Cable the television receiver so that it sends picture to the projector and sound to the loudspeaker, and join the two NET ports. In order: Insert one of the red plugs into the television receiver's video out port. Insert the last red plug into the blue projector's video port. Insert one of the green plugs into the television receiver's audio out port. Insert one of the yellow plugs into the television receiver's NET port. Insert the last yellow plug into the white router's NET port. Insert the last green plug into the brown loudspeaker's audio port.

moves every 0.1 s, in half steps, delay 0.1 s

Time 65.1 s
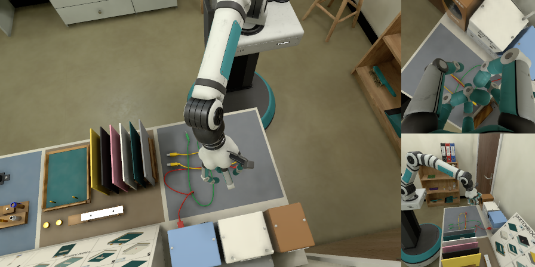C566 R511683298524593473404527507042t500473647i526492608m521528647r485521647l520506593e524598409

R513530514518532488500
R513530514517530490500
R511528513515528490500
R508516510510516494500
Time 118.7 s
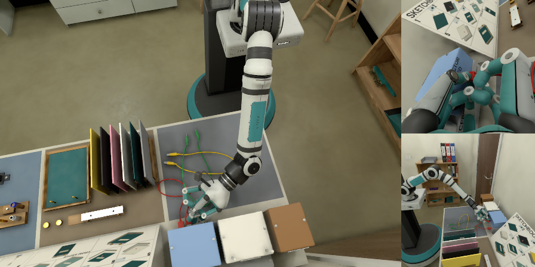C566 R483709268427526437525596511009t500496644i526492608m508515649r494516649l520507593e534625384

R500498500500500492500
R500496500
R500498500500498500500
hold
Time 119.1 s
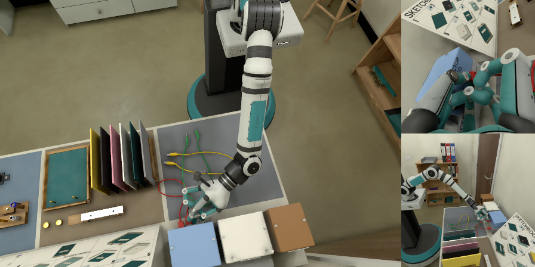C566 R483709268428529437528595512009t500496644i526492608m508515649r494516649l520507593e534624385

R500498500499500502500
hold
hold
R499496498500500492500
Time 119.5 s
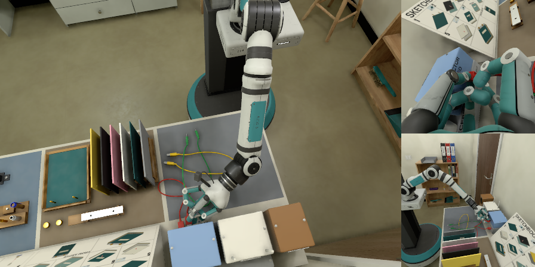C566 R483709268428528437527596512009t500496644i526492608m508515649r494516649l520507593e534625384

R499494498502500486500
R499494498
R499498496
R501498496498500506500
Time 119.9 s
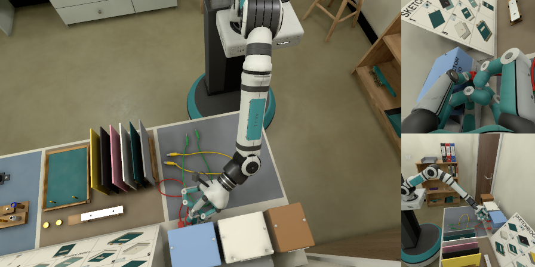C566 R482709268430533437532594513009t500496644i526492608m508515649r495516649l520507593e534623385

R502500494496498513500
R502500494495498517500
R502500494496500515500
R502498494497500510500
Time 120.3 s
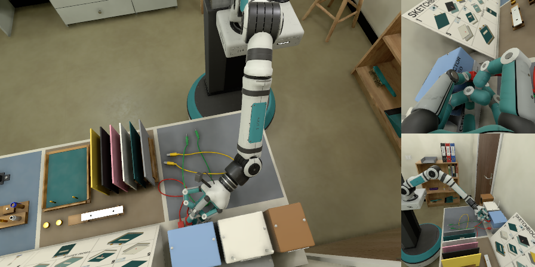C566 R483709268427525436523597511009t500496644i526492608m508515649r495516649l520507593e534626384

hold
R499496496502498494500
R499496496501498488500
R499496496501500490500
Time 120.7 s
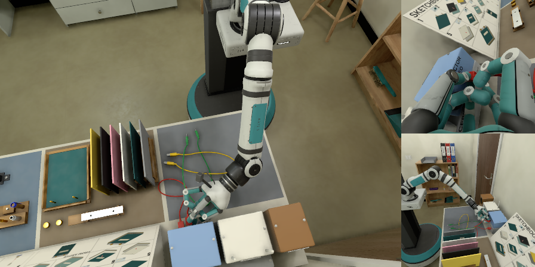C566 R483709268428527436525596512009t500496644i526492608m508515649r495516649l520507593e534626384

R499496496
hold
hold
R498498499
R499498504500500500500
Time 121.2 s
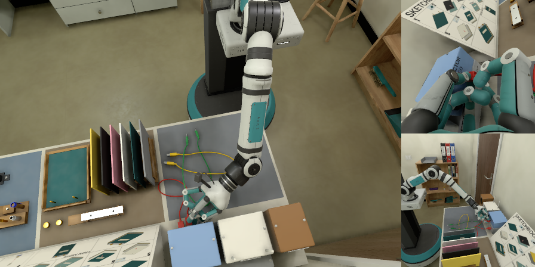C566 R483709268428528437527596512009t500496644i526492608m508515649r495516649l520507593e534625384

hold
hold
Rt500500499m502501499r497502500
Rt500489500m505506500r495506500
Rm505506500r495506500
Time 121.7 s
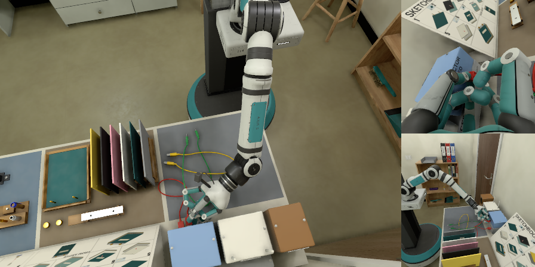C566 R483709268428528437527596512012t500495644i526492608m509517649r493518649l520507593e534625384

Rt500488500m505506500r495506500
Rt500488499m505506499r496503500
Rt500485501m506505499r496500499
Rt500481503m506505499
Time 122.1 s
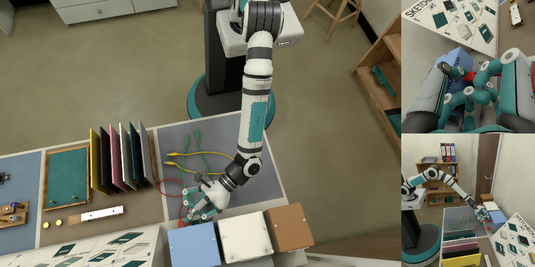C566 R483709268428528437527596512033t500480643i526492608m514523648r488523649l520507593e534625384

Rt500484503r497498498
Rr496498498
Rr495498498
Rr494498499
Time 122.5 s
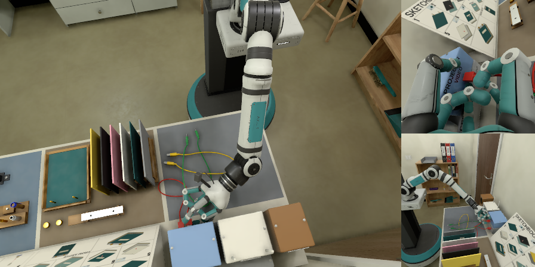C566 R483709268428528437527596512049t500461647i526492608m519527647r486520646l520507593e534625384

Rr493499501
R503496503r493501503
R518490517
R530482535r496501503
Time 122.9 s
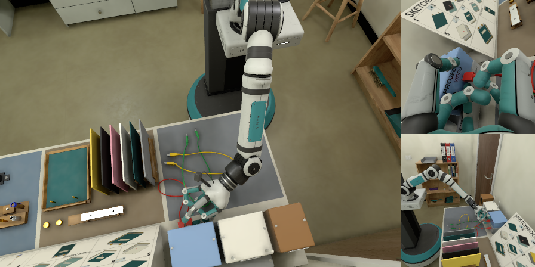C566 R483709269428528437527596512050t500461647i526492608m519527647r483520647l520507593e534624385

R518472561500502500500r501502502
R500466583r504501500
R487464594r504500498
R482466595500500500500m501501499
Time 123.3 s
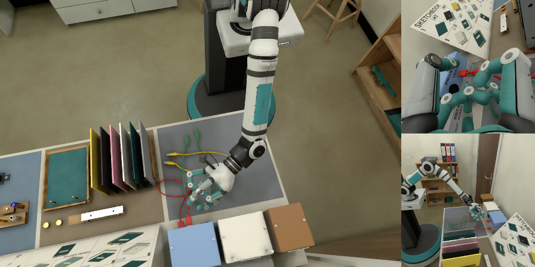C566 R485702286427528437527596512051t500461647i526492608m520527647r483522648l520507593e536610395

R482470580499496496500
R483476560497492487500
R485484531498486479500
R488490507497484472500
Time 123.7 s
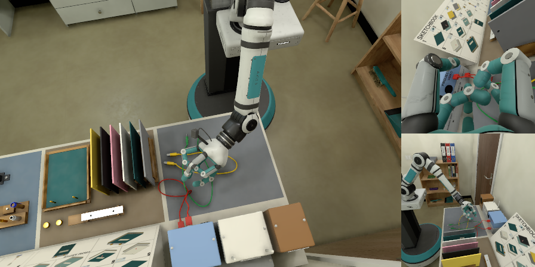C566 R483697298433532433533594512051t500461647i526492608m520528646r484522647l520507593e534601404

R490494497498484470500
R491496495498484468500
R489496495501486467500
R489494495505490466500
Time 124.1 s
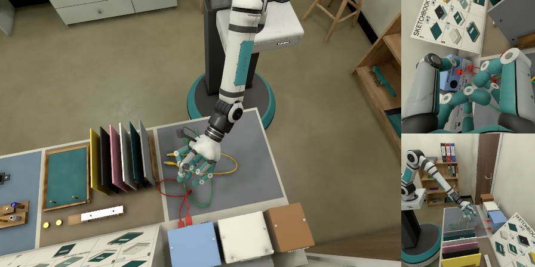C566 R481697297450545426552584516051t500461647i526492608m520528646r484522647l520507593e529596412

R489494495510494465500
R487492494512496466500
R489492495513496468500
R489494493515496469500
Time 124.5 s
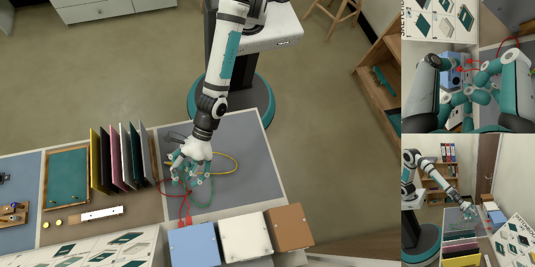C566 R479696295470563428572564526051t500461647i526492608m520528646r484522647l520507593e524594416

R489494493517496467500
R489494493517496467500
R489494493519496470500
R490494491520496472500
